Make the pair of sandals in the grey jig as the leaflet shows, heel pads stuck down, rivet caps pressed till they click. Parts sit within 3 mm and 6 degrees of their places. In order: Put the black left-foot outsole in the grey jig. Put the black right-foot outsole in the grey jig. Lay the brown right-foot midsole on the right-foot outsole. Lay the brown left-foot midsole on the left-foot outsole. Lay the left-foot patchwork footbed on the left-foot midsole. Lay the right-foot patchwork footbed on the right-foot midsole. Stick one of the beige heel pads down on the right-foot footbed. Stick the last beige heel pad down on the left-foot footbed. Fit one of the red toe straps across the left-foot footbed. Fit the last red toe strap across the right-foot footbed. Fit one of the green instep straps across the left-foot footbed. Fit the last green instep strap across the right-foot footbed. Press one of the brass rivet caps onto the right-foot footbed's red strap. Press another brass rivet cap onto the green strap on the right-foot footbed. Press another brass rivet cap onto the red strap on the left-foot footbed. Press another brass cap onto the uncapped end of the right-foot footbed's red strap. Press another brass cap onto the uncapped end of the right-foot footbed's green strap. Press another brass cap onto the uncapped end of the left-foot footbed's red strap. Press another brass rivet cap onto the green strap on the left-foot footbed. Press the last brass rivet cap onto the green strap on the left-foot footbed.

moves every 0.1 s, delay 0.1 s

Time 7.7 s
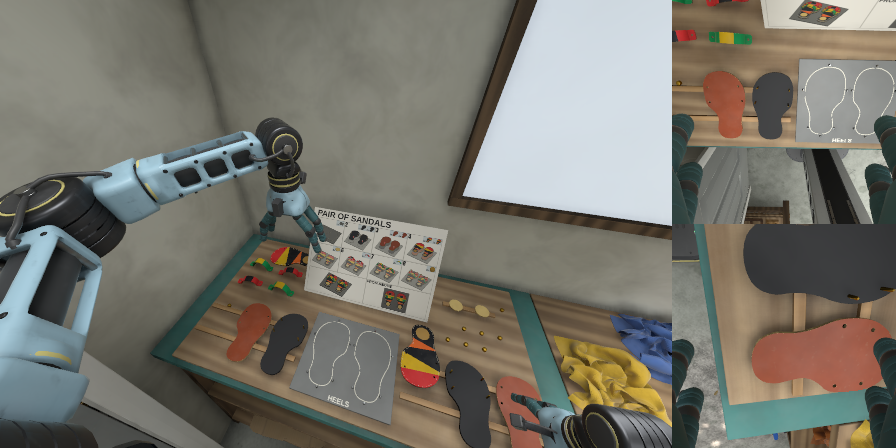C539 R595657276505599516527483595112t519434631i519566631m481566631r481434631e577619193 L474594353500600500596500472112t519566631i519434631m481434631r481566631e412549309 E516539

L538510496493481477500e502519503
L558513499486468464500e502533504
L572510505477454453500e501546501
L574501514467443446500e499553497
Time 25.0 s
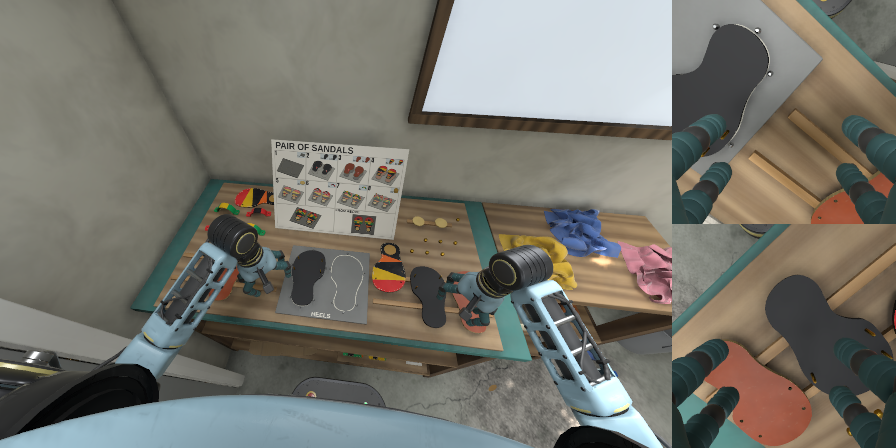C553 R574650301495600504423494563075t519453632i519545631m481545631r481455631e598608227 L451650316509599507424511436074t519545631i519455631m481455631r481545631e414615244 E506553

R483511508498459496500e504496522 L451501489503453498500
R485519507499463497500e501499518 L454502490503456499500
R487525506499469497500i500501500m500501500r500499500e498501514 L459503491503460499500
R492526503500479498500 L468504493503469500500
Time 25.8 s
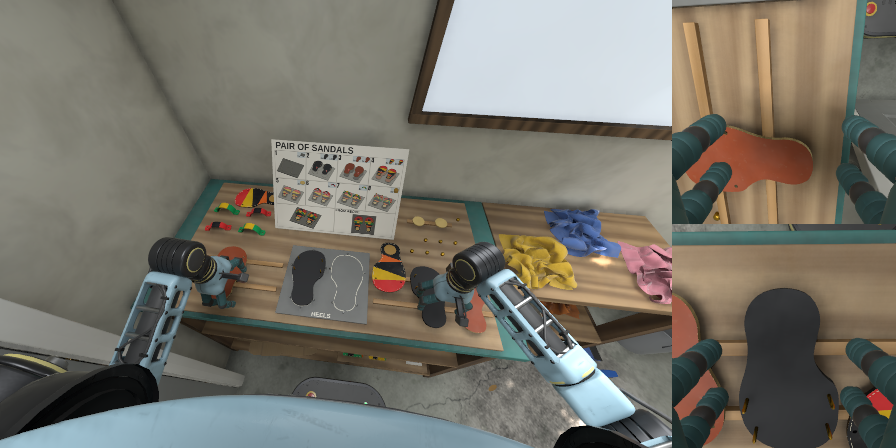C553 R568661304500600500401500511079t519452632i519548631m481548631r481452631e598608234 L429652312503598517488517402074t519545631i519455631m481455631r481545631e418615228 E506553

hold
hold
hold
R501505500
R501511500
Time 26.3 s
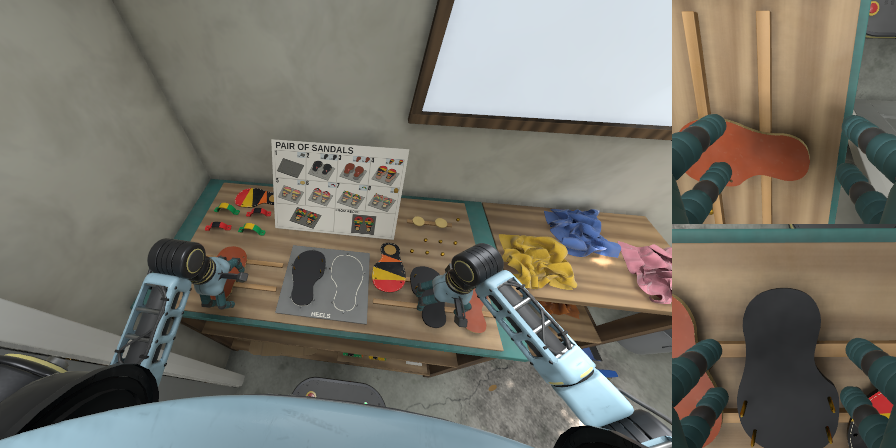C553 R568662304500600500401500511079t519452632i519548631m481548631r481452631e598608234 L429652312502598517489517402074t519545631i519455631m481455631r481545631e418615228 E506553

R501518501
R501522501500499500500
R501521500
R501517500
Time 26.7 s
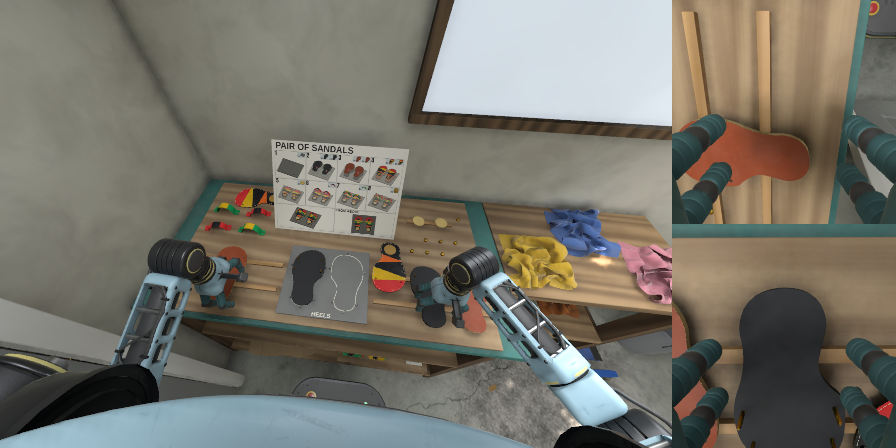C553 R568667305500600500401500511079t519452632i519548631m481548631r481452631e597608234 L429652312502598517489517402074t519545631i519455631m481455631r481545631e418615228 E506553

R500513499500500500500
R500509499
R500505499
hold
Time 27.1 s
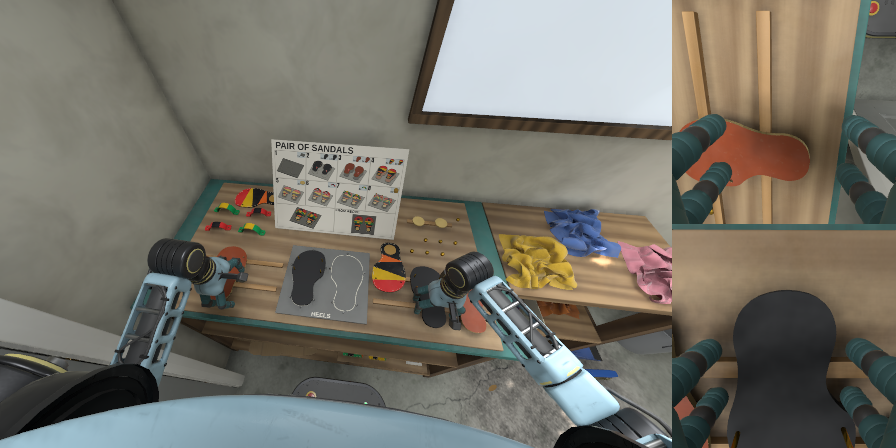C553 R568672305500600500401500510079t519452632i519548631m481548631r481452631e596609234 L429652312502598517489517402074t519545631i519455631m481455631r481545631e418615228 E506553

R500501499
hold
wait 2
Rt500504500i500495500m500495500r500505500
hold
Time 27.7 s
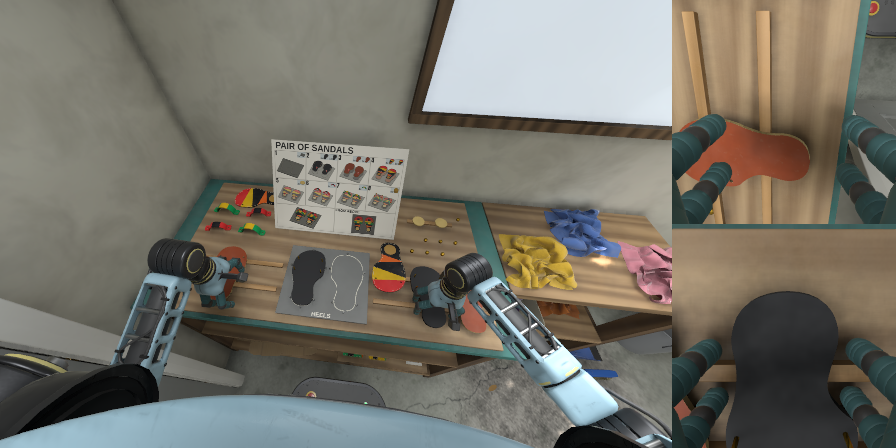C553 R568672305500600500401500510079t519452631i519548631m481548631r481452631e596609234 L429652312502598517489517402074t519545631i519455631m481455631r481545631e418615228 E506553

Ri500495500m500495500r500505500
Rt500504500i500495500m500495500r500505500
Rt500504500i500495500m500495500r500505500
Rt500504500i500495500m500499500r500501500
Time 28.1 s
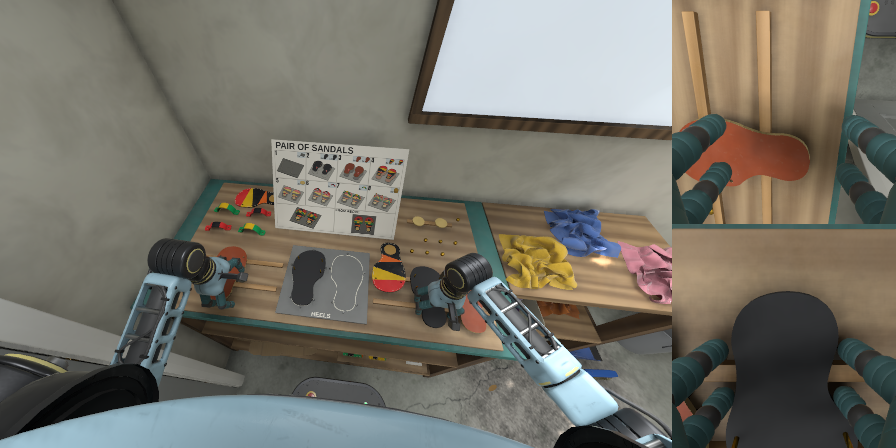C553 R568672305500600500401500510067t519458631i519541631m481543631r481457631e596609234 L429652312502598517489517402074t519545631i519455631m481455631r481545631e418615228 E506553

Rt500504500i500495500
Rt500504500i500495500
Rt500504500i500501500
Rt500501500i500497500m500497500r500503500
Rt500505499i500490499m500490500r500510500
Rt500509499i500483498m500483499r500517499
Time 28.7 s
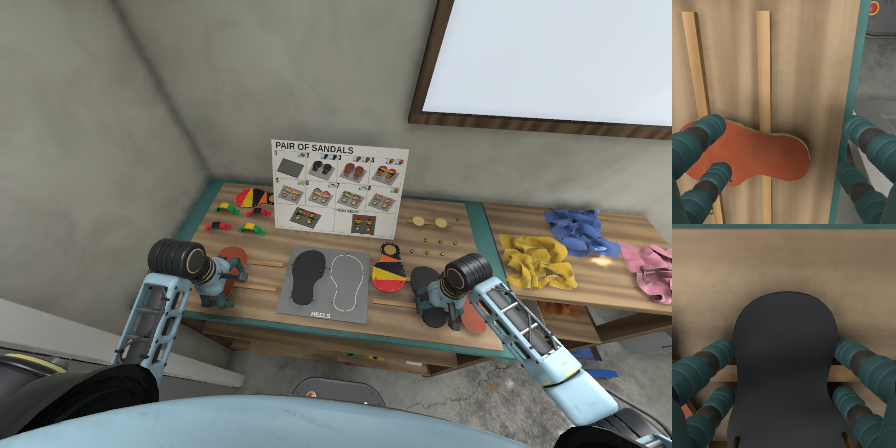C553 R568672305500600500401500510060t519462631i519538631m481541631r481458631e596609234 L429652312502598517489517402074t519545631i519455631m481455631r481545631e418615228 E506553

R500498499t500511498i500481497m500482498r500518498
R500495499
R499491499i500485497
R498486500i500486498
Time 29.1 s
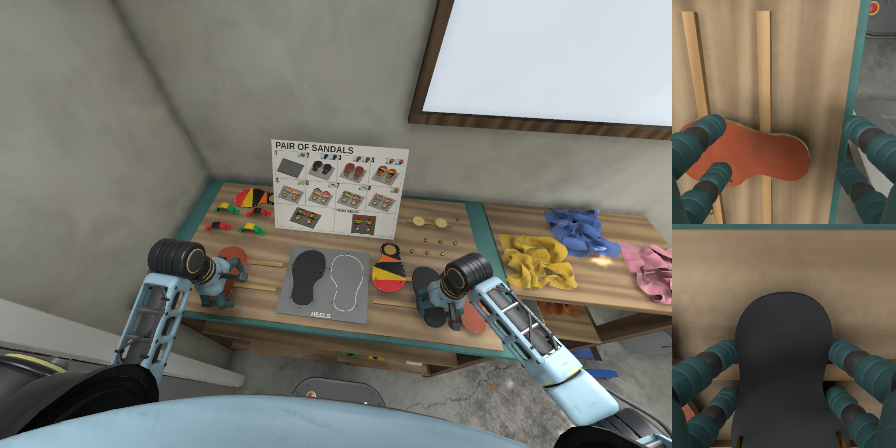C553 R568671305500600500401500510051t519466630i519533631m481536631r481462631e597609234 L429652312502598517489517402074t519545631i519455631m481455631r481545631e418615228 E506553

R492482501
R483479502
R468479504501501500500
R453481507
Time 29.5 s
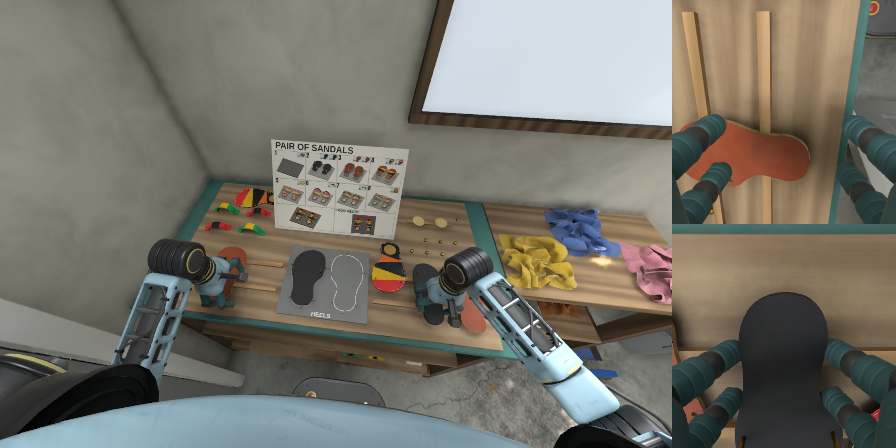C553 R564666306500600500401500510048t519467630i519531631m481534631r481464631e595609236 L429652312502598517489517402074t519545631i519455631m481455631r481545631e418615228 E506553

R440485510501502500500 L499500499
R432489511501502500500m500491499
R428493511e453514527
R426496511502502500500
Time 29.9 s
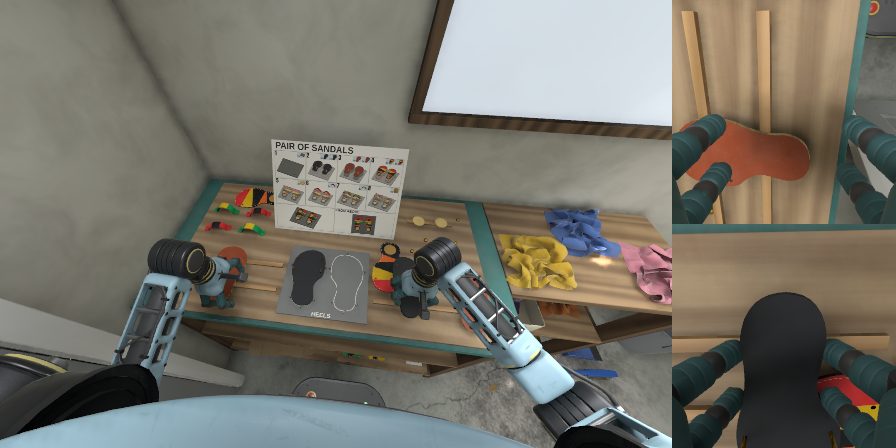C553 R544662309501600501401500513046t519468630i519531631m481533631r481465631e584614244 L429652312502598517489517402074t519545631i519455631m481455631r481545631e418615228 E506553

R426499511
R426501511502502501500t500505500
R429504510
R435507509502501501500
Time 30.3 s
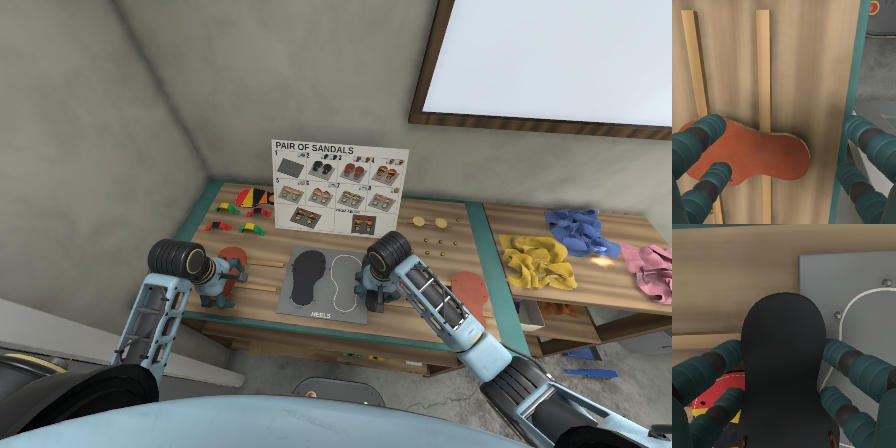C553 R521663313501600502401500515046t519468630i519530631m481533631r481465631e568616252 L429652312502598517489517402074t519545631i519455631m481455631r481545631e418615228 E506553

R449511507
R467514504
R483514502
hold
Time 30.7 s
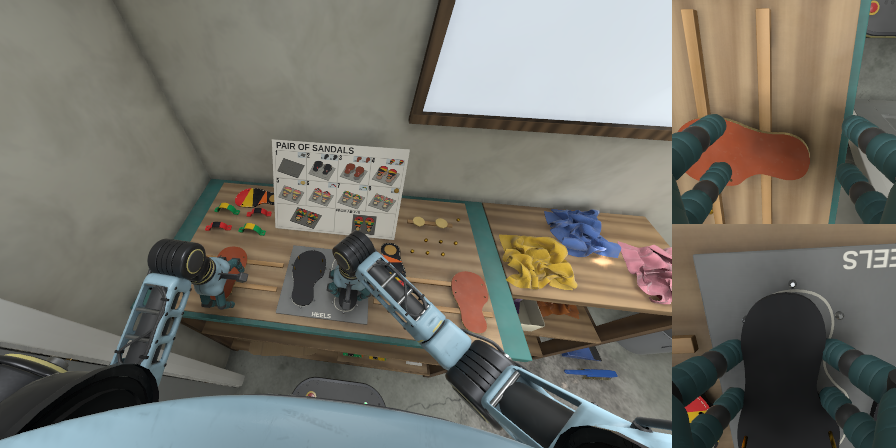C553 R508666315501600503401501515046t519468631i519530631m481533631r481465631e560615256 L429652312502598517489517402074t519545631i519455631m481455631r481545631e419615228 E506553

hold
hold
hold
hold
R500500500500500501500
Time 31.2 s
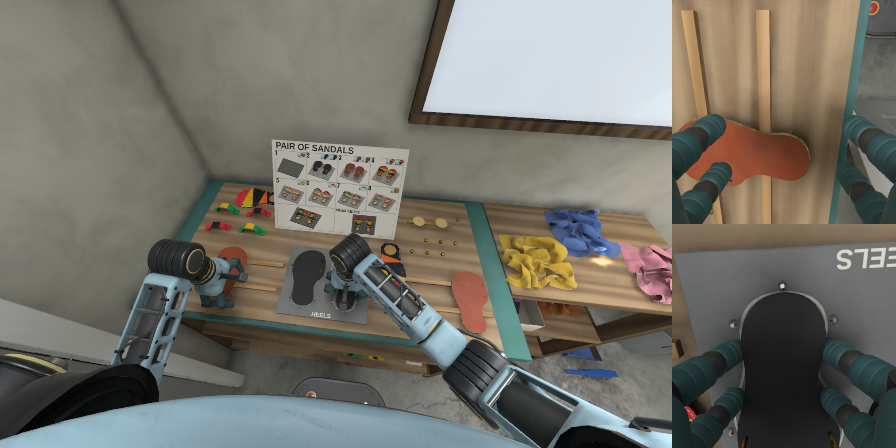C553 R507668315500600503401500515046t519468631i519530631m481533631r481465631e558615256 L429652312502598517489517402074t519545631i519455631m481455631r481545631e418615228 E506553

R501502501499500502500
R501504501
R501506500499500502500
R501507499
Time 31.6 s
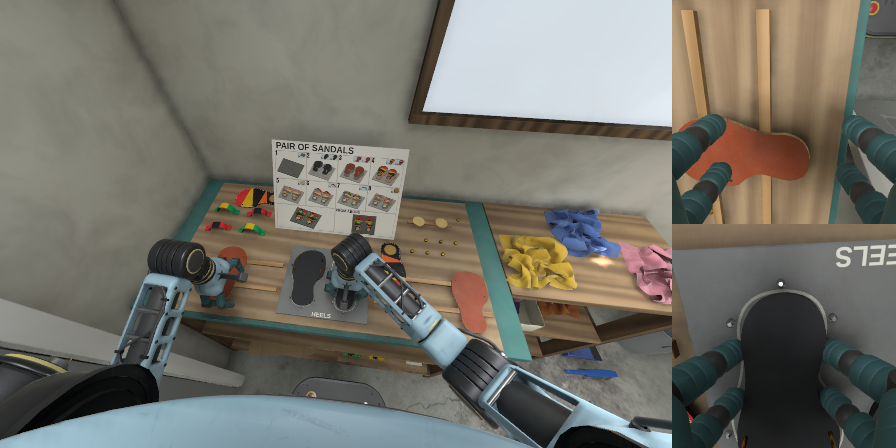C553 R507669316499600502401498515046t519468631i519530631m481533631r481465631e558615257 L429652312502598517489517402074t519545631i519455631m481455631r481545631e418615228 E506553

R501507499
R501505499
hold
hold
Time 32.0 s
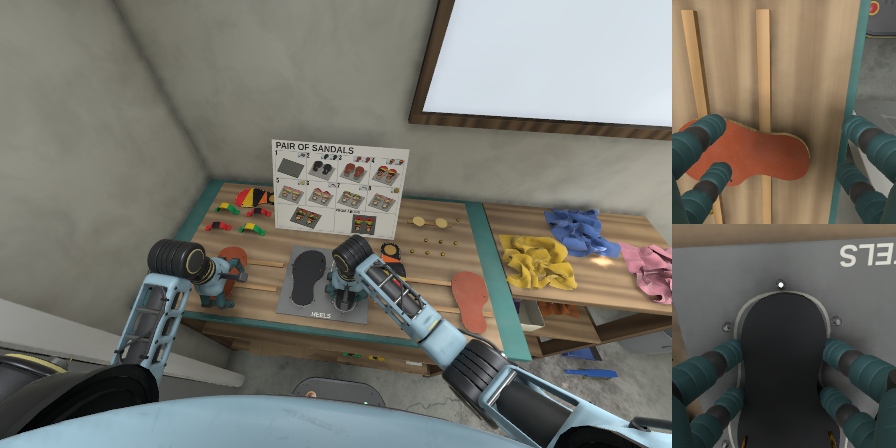C553 R507671316498600501401498515046t519468631i519530631m481533631r481465631e558615257 L429652312502598517489517402074t519545631i519455631m481455631r481545631e418615228 E506553

hold
R500501499500500500500t500502499i500495499m500496499r500506499
Rt500499500i500499500m500499500r500499500
Rt500498500i500502500m500502500r500498500
R501500499t500496500i500504500m500504500r500496500
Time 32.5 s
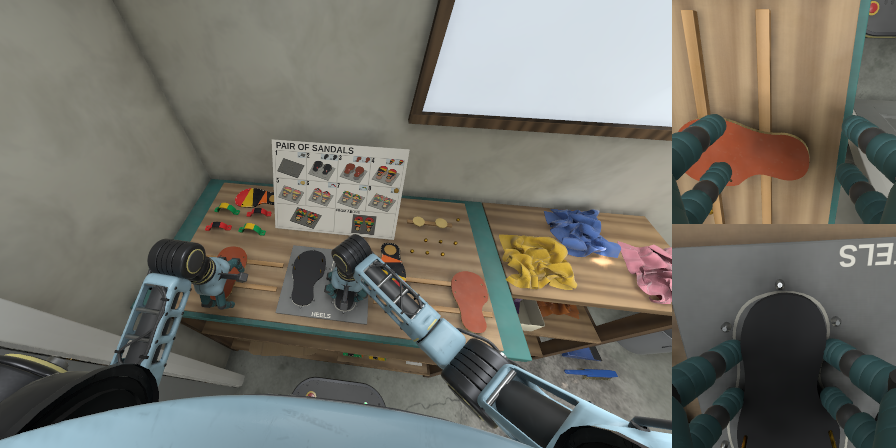C553 R507671316498600501401498515048t519467630i519532631m481534631r481464631e558615257 L429652312502598517489517402074t519545631i519455631m481455631r481545631e418615228 E506553

Rt500489500i500512500m500510500r500490500
Rt500486500i500515500m500513500r500487500
Rt500486500i500511500m500509500r500487500
Rt500490500i500505500m500504500r500490500
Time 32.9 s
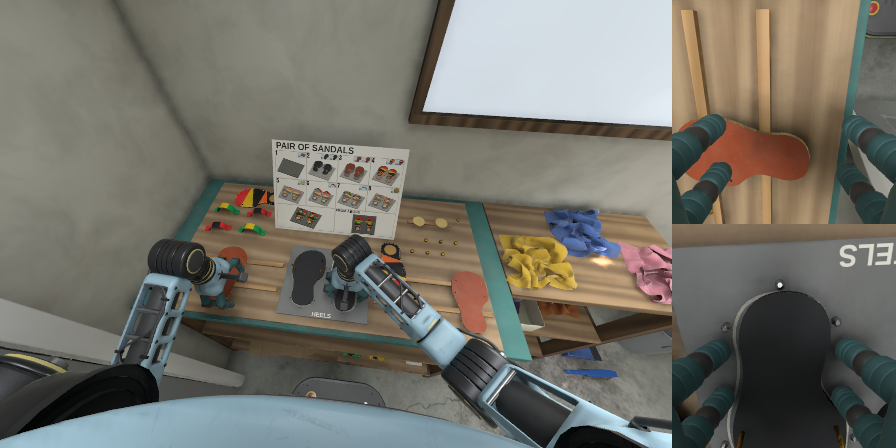C553 R507671316498600501401498515075t519454630i519545631m481545631r481453631e558615257 L429652312502598517489517402074t519545631i519455631m481455631r481545631e418615228 E506553

Rr500493500
Rt500501500i500499500r500501500
Rt500509501i500489500m500490500r500512501
Rt500519500i500475498m500475498r500528499
Rt500528498i500463493m500463493r500540495
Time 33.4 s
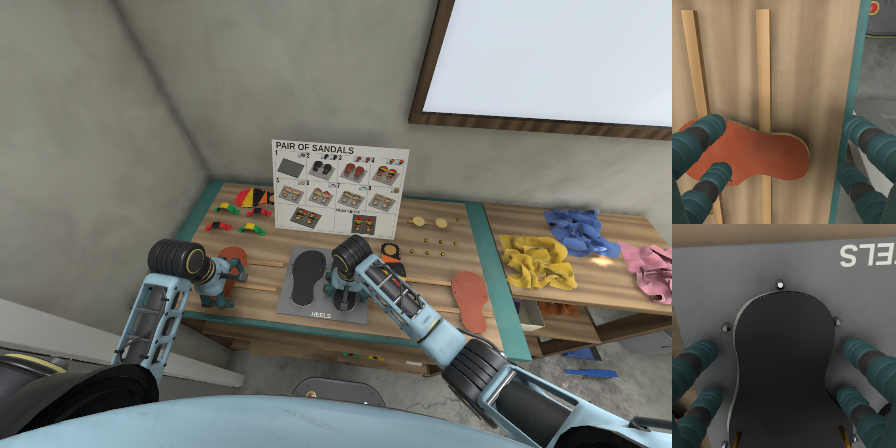C553 R507671316498600501401498515071t519454631i519541631m481542631r481453631e558615257 L429652312502598517489517402074t519545631i519455631m481455631r481545631e418615228 E506553

Rt500518498i500476495m500475495r500527496
Rt500507500i500490499m500488499r500516499
Rt500495501i500506501m500503501r500500501
Rt500487501i500515501m500511500r500489500
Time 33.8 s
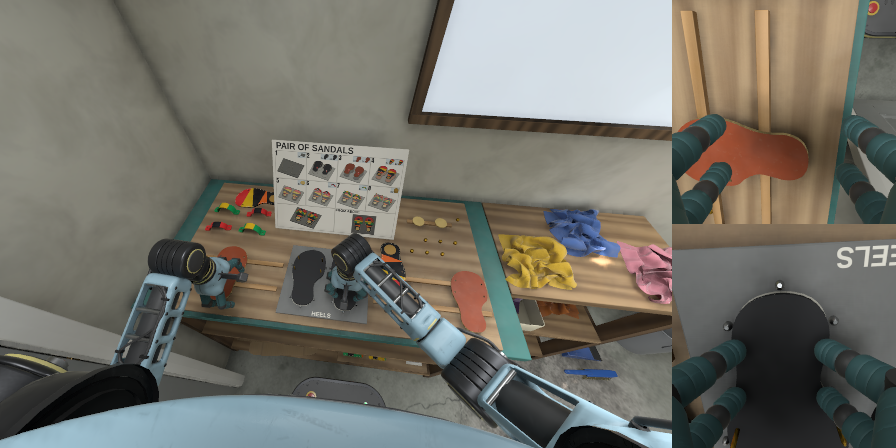C553 R507670316499600501401498515043t518468630i519528630m481531631r481465631e558615258 L429652312502598517489518402074t519545631i519455631m481455631r481545631e419615229 E506553

Rm500511500
hold
Ri500506500m500506500r500495500
hold
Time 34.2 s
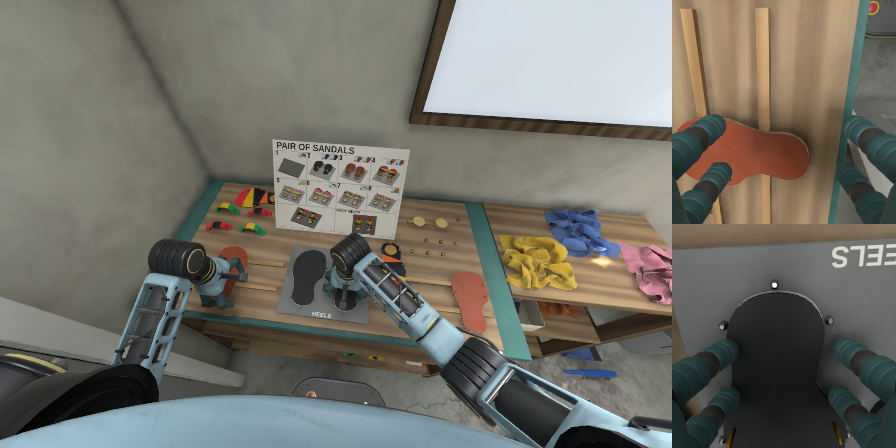C553 R507670316499600501401499515063t519462631i519541631m481541631r481460631e558615258 L429652312502598517489517402074t519545631i519455631m481455631r481545631e419615229 E506553

L501498500500502500500t500503500i500497500m500497500r500503500
L499497501500507500500
Rt500499500i500502500m500502500r500492501 L496496503499514500500
Rr500490501 L493496506498521501500
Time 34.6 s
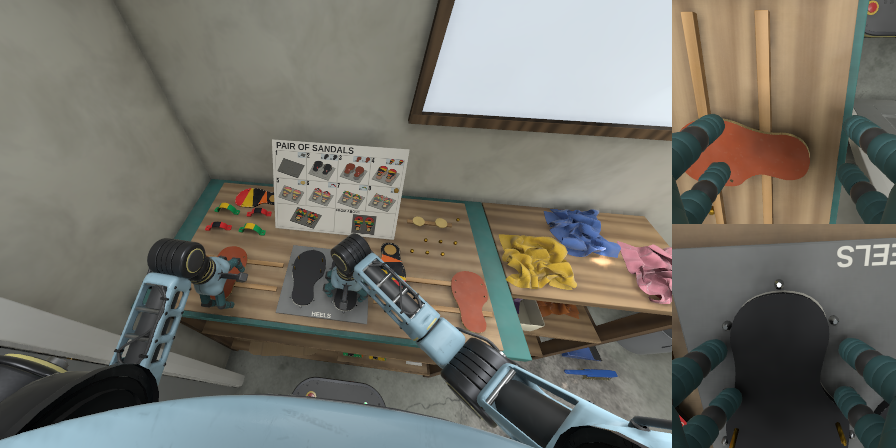C553 R507670316499600502401499515072t519456631i519543631m481544631r481462630e557615257 L429652312503598517485517403079t519547631i519453631m481453631r481547631e417615230 E506553

Rr500489501 L491496508497529501500
Rr500488501 L490497510496535502500
R503502499r500487501 L489497511496539502500e473489522
R503497499r500486500 L488498511496541503500
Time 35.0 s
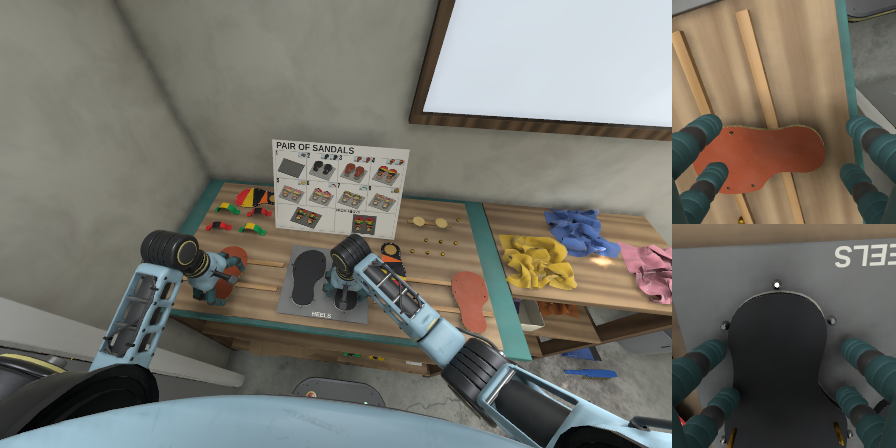C553 R507670316499600502401499515073t519455631i519545631m481545631r481460631e558615257 L426651315506599512455514412080t519548631i519452631m481452631r481548631e409612235 E506553

R505488499499501501500r500488500 L487498511497542503500
R506475498500502501500r500500499 L487499510497543504500
R515466495500508501500r500505500 L487500510498543504500
R529462490500516502500r500507500 L486501510498542504500
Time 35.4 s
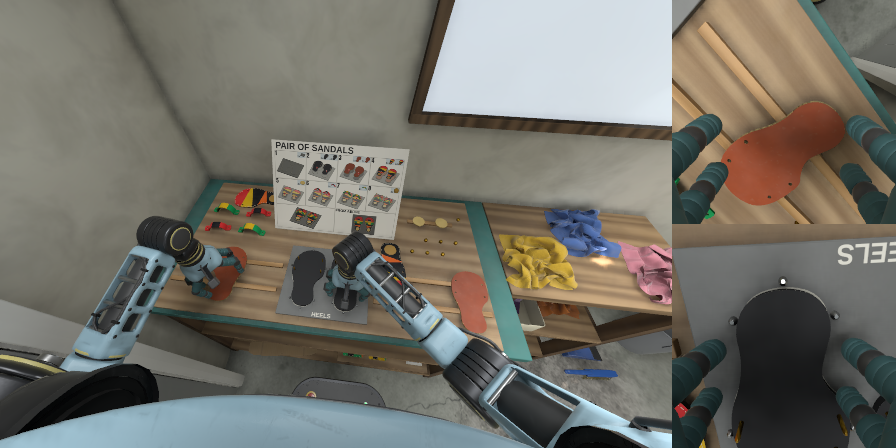C553 R508666316498600502401498516073t519455631i519545631m481545631r481449631e559615256 L422651318507600505420508441080t519548631i519452631m481452631r481548631e400607242 E506553

R545463487500524503500 L487504510499542504500
R559469483500531503500 L488508510499542505500
R568477481500536503500e529508460 L489514509499540505500
R572485479501539503500 L490522508500535504500
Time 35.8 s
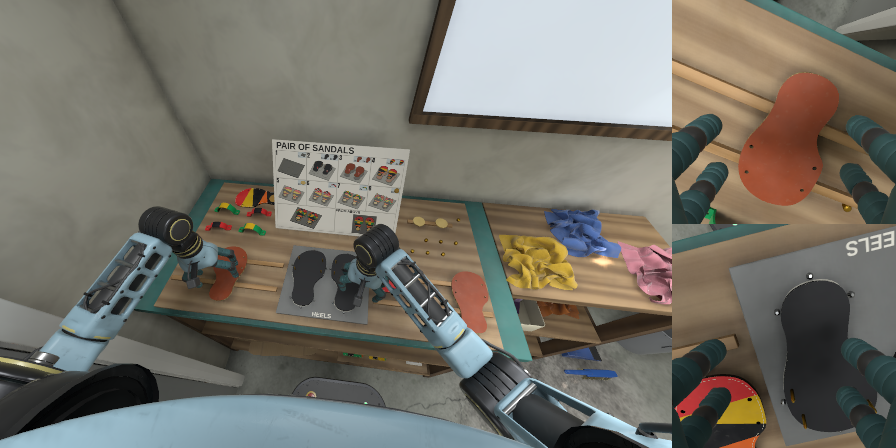C553 R522655312495600503409494541073t519455631i519545631m481545631r481455631e569617247 L417653321503600501401503484080t519548631i519452631m481452631r481548631e394601248 E506553

R573491478501540502500 L492526506500526503500
R574495478502541502500 L495525503501516502500
R575498478502541501500 L497518500
R575500478502541501500 L500510499
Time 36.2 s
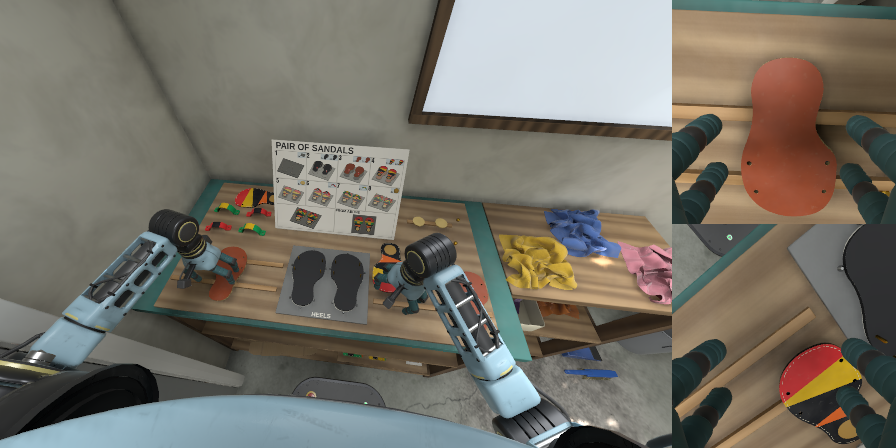C553 R544652306492599507435489575073t519455631i519545631m481545631r481455631e576618231 L415661324500600500401500511080t519548631i519452631m481452631r481548631e394600250 E506553

R575501477503541501500e508495453
R575502477503541500500 L501501499500500500500
R572502478503540500500
R566503480503537499500 L500500499
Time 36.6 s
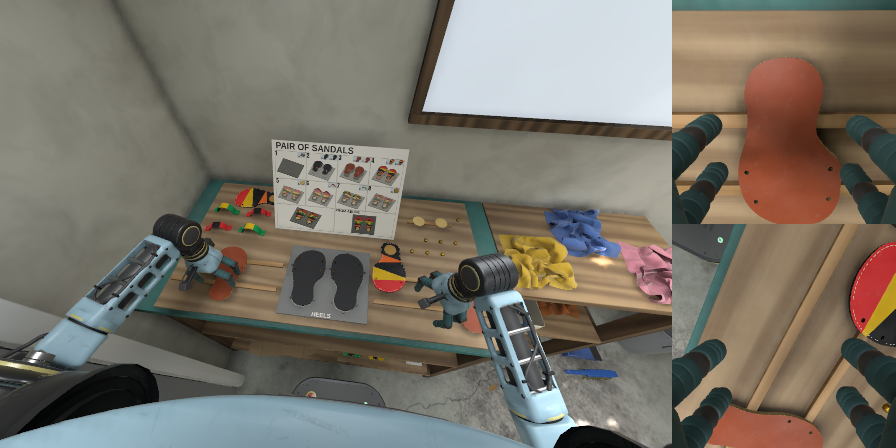C553 R567652299494599513474486596073t519455631i519545631m481545631r481455631e578617217 L414662324500600500401500513080t519548631i519452631m481452631r481548631e394601250 E506553

R555503483502531499500
R542504486502523499500
R528504490501515499500
R516503494
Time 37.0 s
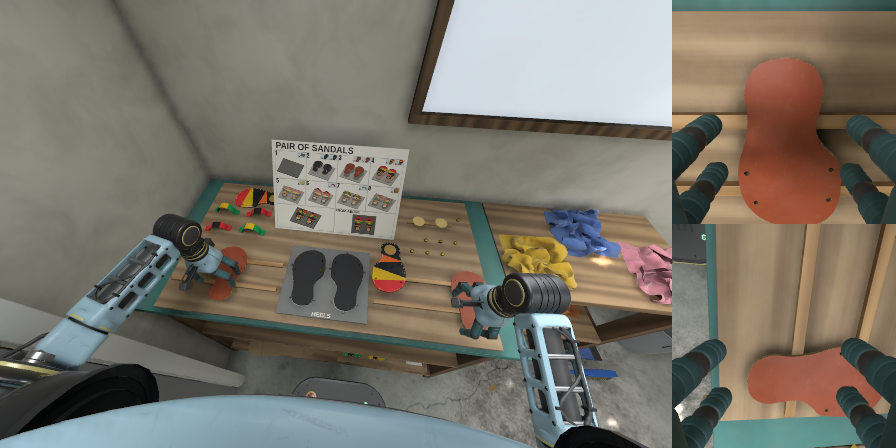C553 R582653295498599517503483599073t519455631i519545631m481545631r481455631e577616212 L414662324500600500401500513080t519548631i519452631m481452631r481548631e394601250 E506553

R508501497500504499500
hold
hold
hold
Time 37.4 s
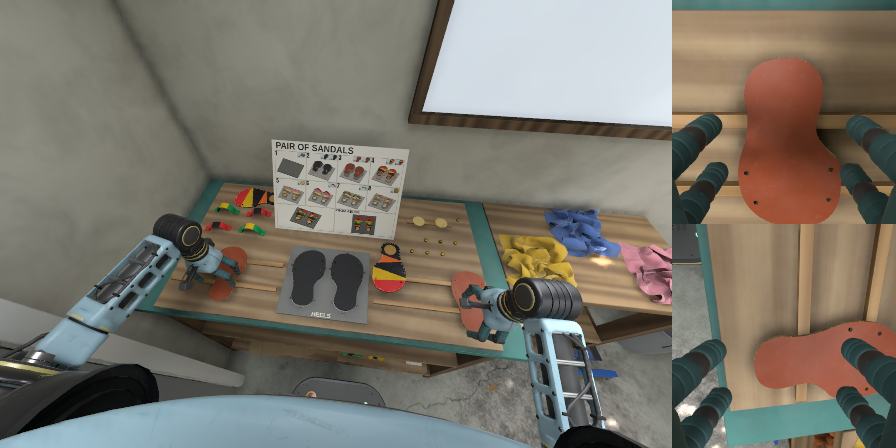C553 R586654294500599517511483598073t519455631i519545631m481545631r481455631e577616210 L414662324500600500401500513080t519548631i519452631m481452631r481548631e394601250 E506553

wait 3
L501499499
hold
hold
L501505498e504504498
L501511498
L501518498
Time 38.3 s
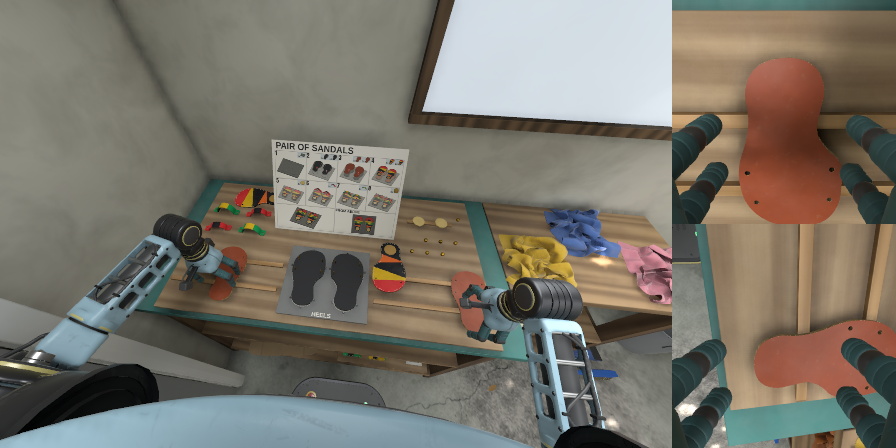C553 R586654294501599517511483598073t519455631i519545631m481545631r481455631e577616210 L415663324500600500401500513080t519548631i519452631m481452631r481548631e394601250 E506553

R500500499 L501522498501499500500
L501521498
L500517498
L500512498
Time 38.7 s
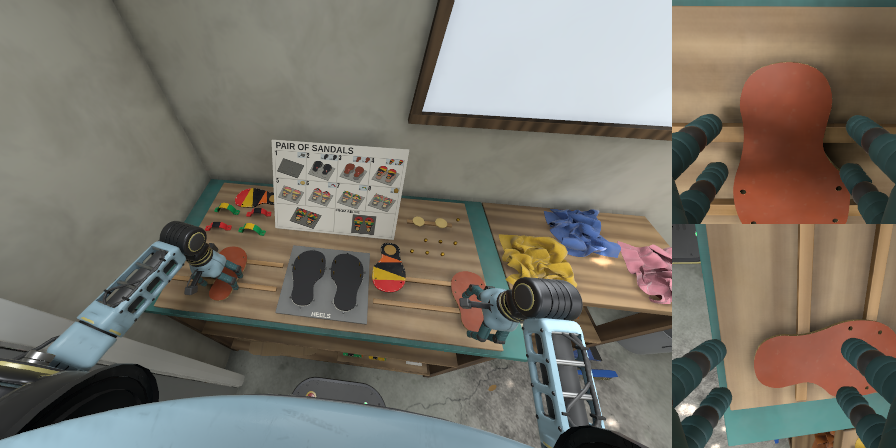C553 R586654294501599517511483598073t519455631i519545631m481545631r481455631e577616210 L415669324500600500401500512080t519548631i519452631m481452631r481548631e396603250 E506553

L500509499
hold
hold
hold
